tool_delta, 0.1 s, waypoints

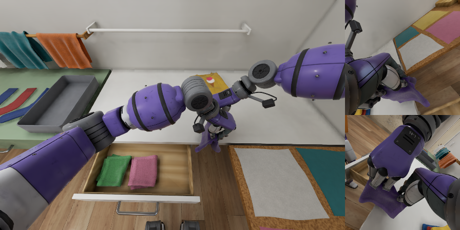R 165 412 308, 0 100 1, -100 0 1, 1, tips 16 34 124, 21 52 126, 3 50 126, -12 47 121. L 162 412 225, -1 100 -1, -100 -1 -1, 1, tips 14 -35 124, 21 -52 126, 7 -51 126, -12 -48 122. Base. Head 0 52. Camera 1355, 0 78 62, 100 0 0

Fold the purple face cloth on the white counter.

R514499501497501499499t504540479i497473486m502487493r500500500 L515499500501499501499t506460479i498523488m498513493r500501499 B500500500 E500500
